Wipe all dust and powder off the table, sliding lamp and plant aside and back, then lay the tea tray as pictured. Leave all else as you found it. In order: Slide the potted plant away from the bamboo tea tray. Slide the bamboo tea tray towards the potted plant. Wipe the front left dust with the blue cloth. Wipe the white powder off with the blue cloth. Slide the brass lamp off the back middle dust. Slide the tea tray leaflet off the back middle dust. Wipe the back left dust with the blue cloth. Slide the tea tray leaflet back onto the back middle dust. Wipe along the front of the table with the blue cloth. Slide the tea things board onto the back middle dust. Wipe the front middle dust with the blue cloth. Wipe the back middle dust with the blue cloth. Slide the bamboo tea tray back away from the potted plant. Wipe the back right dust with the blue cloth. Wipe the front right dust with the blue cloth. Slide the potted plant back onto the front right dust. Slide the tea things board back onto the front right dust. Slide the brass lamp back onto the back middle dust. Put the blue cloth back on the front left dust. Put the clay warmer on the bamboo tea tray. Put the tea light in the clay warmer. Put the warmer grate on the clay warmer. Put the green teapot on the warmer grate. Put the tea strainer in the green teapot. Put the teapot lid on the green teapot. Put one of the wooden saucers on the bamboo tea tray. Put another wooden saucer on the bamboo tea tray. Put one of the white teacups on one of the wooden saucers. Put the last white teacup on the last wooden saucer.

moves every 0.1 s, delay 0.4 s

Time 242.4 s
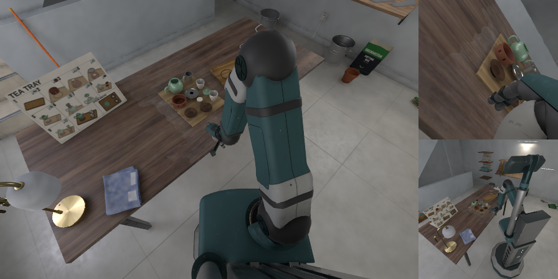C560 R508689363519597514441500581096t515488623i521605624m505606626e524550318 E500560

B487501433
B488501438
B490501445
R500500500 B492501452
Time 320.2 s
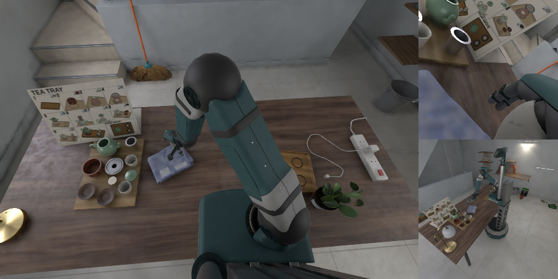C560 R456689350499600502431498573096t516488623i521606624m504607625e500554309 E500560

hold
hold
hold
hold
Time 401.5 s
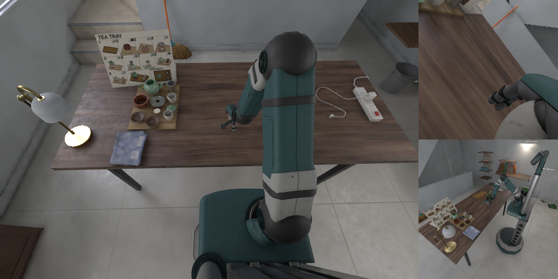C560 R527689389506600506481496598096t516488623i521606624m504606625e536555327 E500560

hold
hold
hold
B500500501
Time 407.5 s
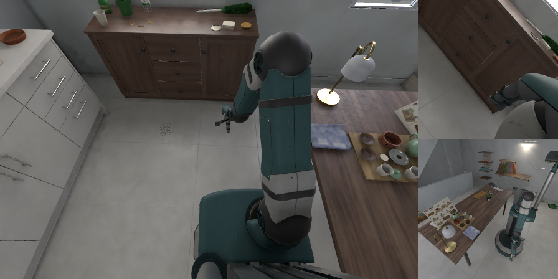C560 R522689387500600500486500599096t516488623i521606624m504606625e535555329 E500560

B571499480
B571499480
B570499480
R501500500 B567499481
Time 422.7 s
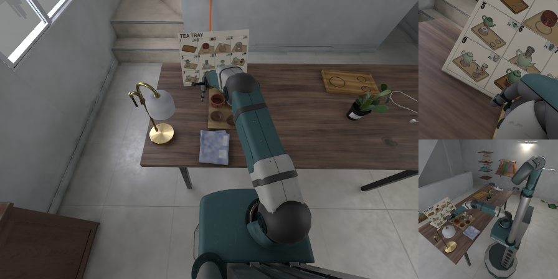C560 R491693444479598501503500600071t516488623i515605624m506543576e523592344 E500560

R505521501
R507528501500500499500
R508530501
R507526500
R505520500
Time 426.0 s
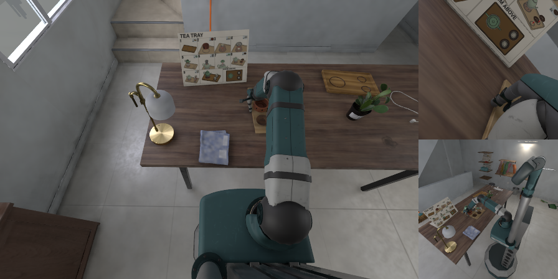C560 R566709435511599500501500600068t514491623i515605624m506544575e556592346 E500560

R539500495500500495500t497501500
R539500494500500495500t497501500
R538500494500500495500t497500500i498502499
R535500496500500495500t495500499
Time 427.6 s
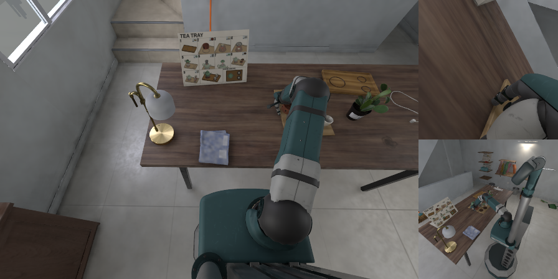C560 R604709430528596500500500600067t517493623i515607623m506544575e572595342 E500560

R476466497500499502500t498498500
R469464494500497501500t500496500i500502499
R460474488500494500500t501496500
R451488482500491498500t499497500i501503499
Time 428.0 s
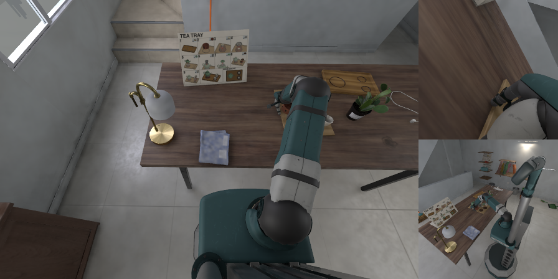C560 R602706430527596500500500600065t515493623i515604624m506544575e570590342 E500560

R446498479501488497500t501498500
R446500478501488497500
R446500478501488497500i500503499
R445500478501487497500
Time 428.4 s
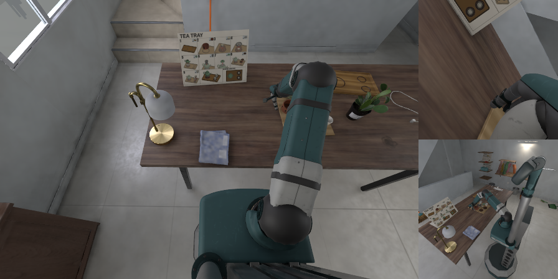C560 R588693426527596502493499600068t514489623i515602625m506544575e562576339 E500560

R445501478501487497500
R446501478501487497500
R446500478501486497500
R445500478501486497500
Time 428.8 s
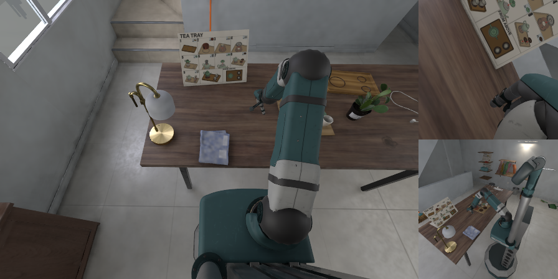C560 R566693417531595510475498597071t515488623i516604624m506544575e552568336 E500560

R445500477501486497500
R446500478502485497500
R445500478502485497500
R445501477502485498500
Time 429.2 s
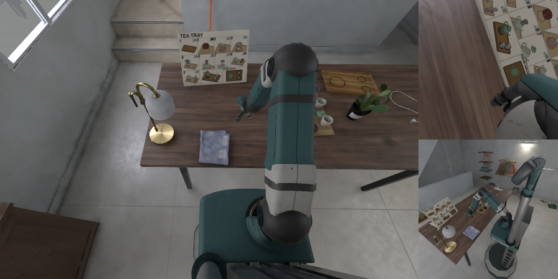C560 R543693408532593518456498590071t515488623i515605624m506544575e541564334 E500560

R446501477502485498500
R446500477502485498500
R445500477502484498500
R445500477503484498500
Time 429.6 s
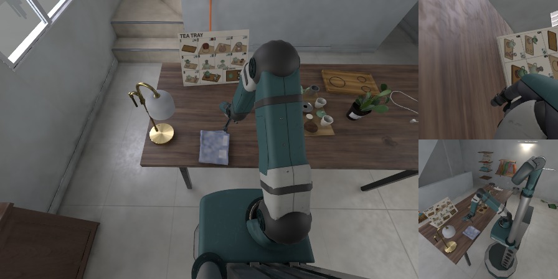C560 R521693399532591528438498578071t515488623i515605624m506544575e529562331 E500560

R446500477503484498500
R446500477503484498500
R446501476503484498500
R446501476503485498500
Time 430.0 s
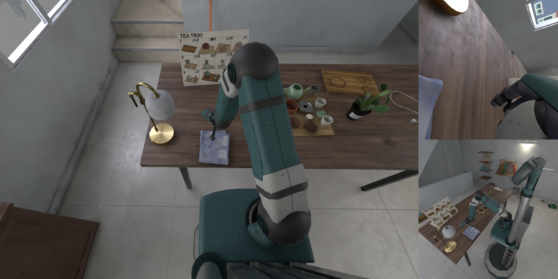C560 R499693390528588538422498562071t515488623i515605624m506544575e518562328 E500560

R446500476503485499500
R446500476503485499500
R446500476503485499500
R446500477504485499500
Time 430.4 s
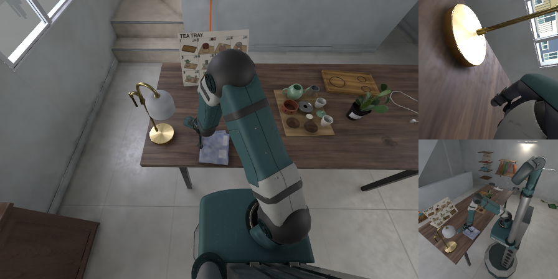C560 R477693381521585548409499542071t515488623i515605624m506544575e506563323 E500560

R447500476504486499500
R449500477503487499500
R459500481502490500500
R471500486502493500500
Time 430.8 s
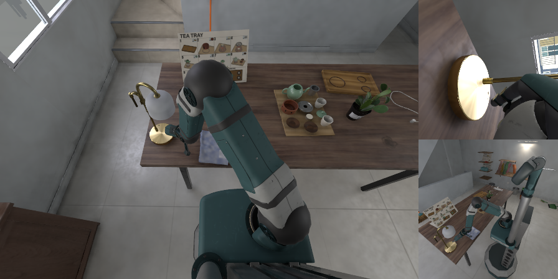C560 R454693372512583555402499522071t515488623i515605624m506544575e496565316 E500560

R484500491501496500500
hold
hold
hold
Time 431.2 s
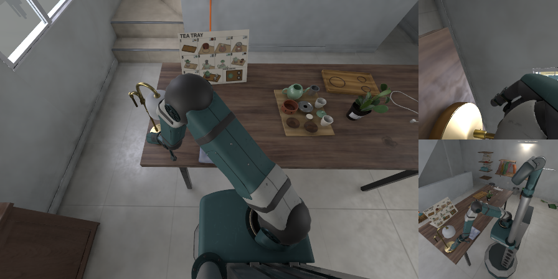C560 R435693365503580560400500505071t515488623i515605624m506544575e489567312 E500560

hold
R500500500t501497499i500504498m500500503
Rt500490495i502512494m499510521
Rt500483490i504518490m498542539
Rt500481487i505521485m498573532
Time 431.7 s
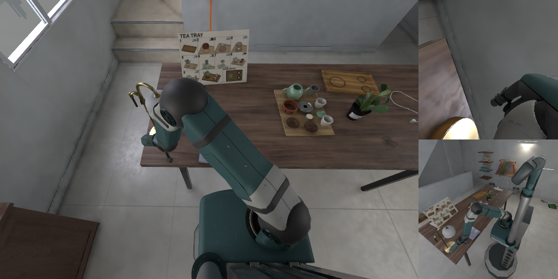C560 R432693363502580561400500502071t515488623i515605624m506544575e488568311 E500560

Rt502486488i504516488m499570512
Rt502492492i502510490m500543495
Rt500497496i501504495m500521492
hold
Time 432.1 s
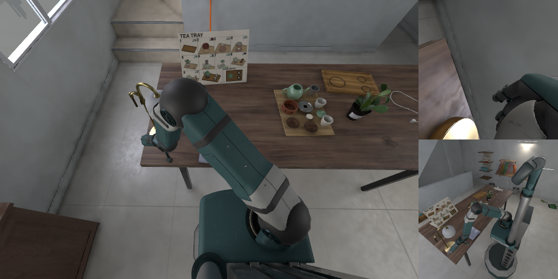C560 R432693363502580561400500502096t515475616i518617619m504567608e488568311 E500560

R500500501m500505498
R501505510500502500500
R503511522500503500500
R503516530500504500500
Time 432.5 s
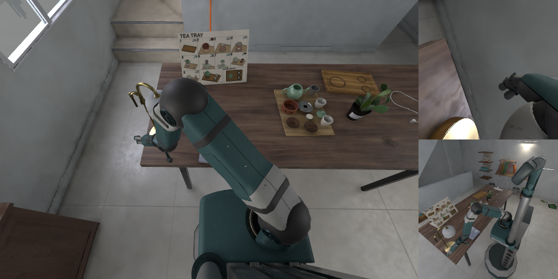C560 R432693363502580561400500502096t516464607i521630607m504628609e488568311 E500560

R503518532500505500500
R503518526500504500500
R503519518500503500500
R502519512
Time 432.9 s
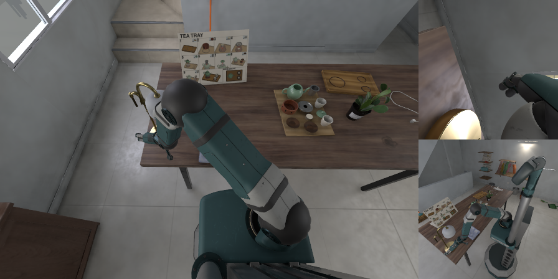C560 R433696369504580561400500506096t516464606i521630607m504630608e488570313 E500560

R501517508501501501500
R500510504
hold
hold
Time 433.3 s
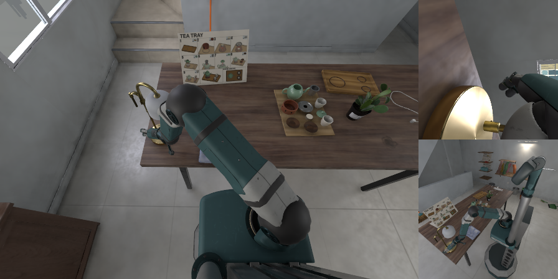C560 R434705380507580560401501511096t516464606i521630607m504631608e487581320 E500560

Rt499503503i500495504m500495504
Rt499511509i500488510m500488510
Rt500511509m500488510
Rt500509507i500489509m500488509
R500501500t501502502i500501499m500501498
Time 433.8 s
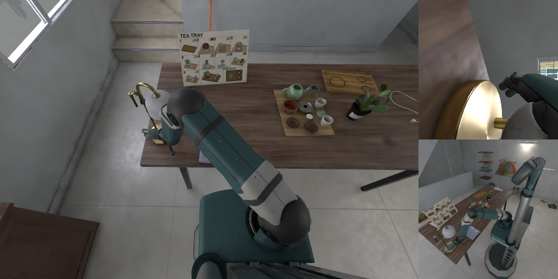C560 R434708381507579561401500512096t516464606i521630607m504630608e487584321 E500560

R499501500t500499499i500501498m500503497
Rt500500499i500497500m500499499
Rt501505503i500495503m500496503
hold
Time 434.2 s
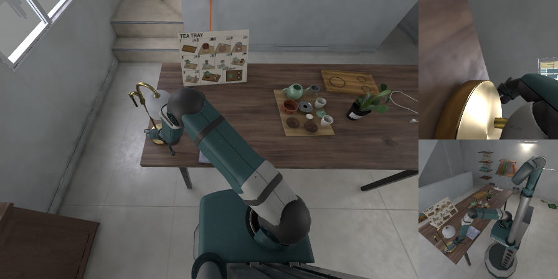C560 R434707381507579561401500512096t515472614i521618618m504616620e486584322 E500560

Rm500498501
hold
Rt501505502i500497501m500499500
Ri500496502m500498501
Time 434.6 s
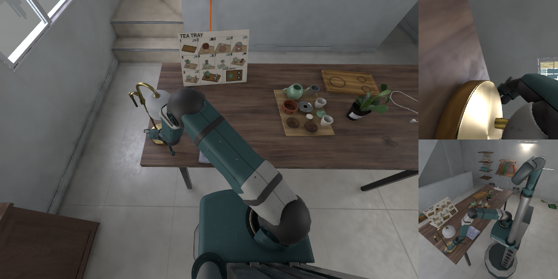C560 R434708381507579561401500511096t514471613i521616617m504617618e486584321 E500560

R501500501t500503501i500495502m500497501
R507500506500502500500t500503501i499494502m500495501
R515501512500504500500t499503501i499493503
R526501519500506500500i499491504m501494502
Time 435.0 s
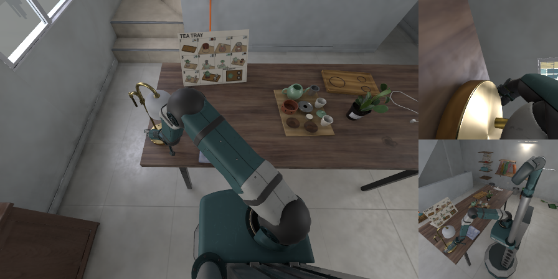C560 R434708380507579561401500511096t515475616i521616618m504616619e486584321 E500560

R533500524500507500500t498503501i499490504
R537501526500508500500
R538501527500509500500t498504502i499488505m501492502
R540501528500509500500
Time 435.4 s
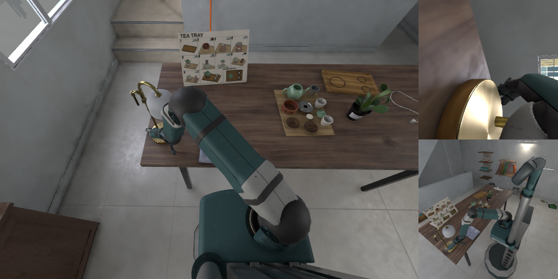C560 R439708384509579560401500515096t516477616i522617617m504617619e489584324 E500560

R540501528500509500500t499506502i499487505m501491502
R540501527500508499500
R540501526500508499500t499508503i498486505
R541501526500509500500
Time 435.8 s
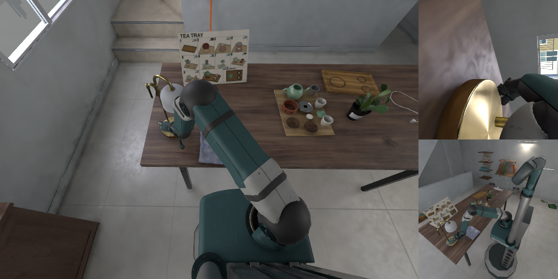C560 R454707394516579559404500526096t515477617i522617618m504617619e497583330 E500560

R541501526500509500500t498509503i498484505m501490502
R541501526500508500500
R541501525500508500500t498511504i498483506
R542501524500508500500
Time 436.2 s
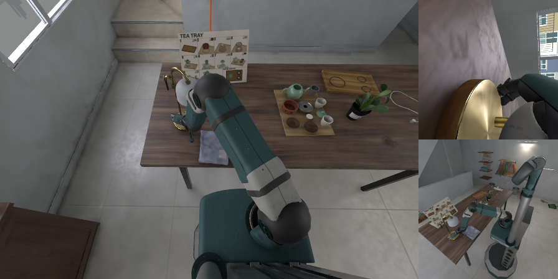C560 R470707405523579556407500538096t515477617i522616618m504616619e505584335 E500560

R542501523500508500500t498512505i498481506m502489503
R543501523500508500500
R543501523500508499500t499514505i498481506m502488503
R543501522500508499500t499516505
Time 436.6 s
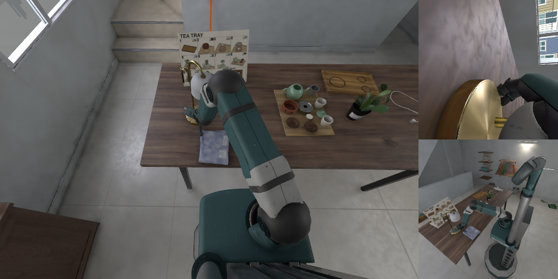C560 R487707415529580553413500549096t515477617i522616618m504616619e514585339 E500560

R544502521500508500500t499517506i498480506
R545502520500508500500
R545501520500508500500t499518506i498478506m502487502
R545501520500508500500
